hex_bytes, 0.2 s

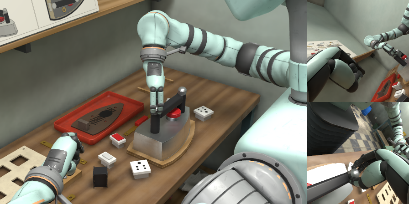R 20 515 895, 0 100 0, -3 0 -100, 15, tips 10 26 104, 21 54 105, 5 54 105. L -133 483 665, 18 53 83, -11 85 -51, 0, tips 18 -37 67, 15 -39 104, 5 -37 62. Base. Camera 650, 1 49 87, 100 -3 0

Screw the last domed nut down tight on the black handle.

7F97F97FC7F8812BE3FE78138008088008008008008008007FD8037FE800800800FFF800800800800800800800800800800800800
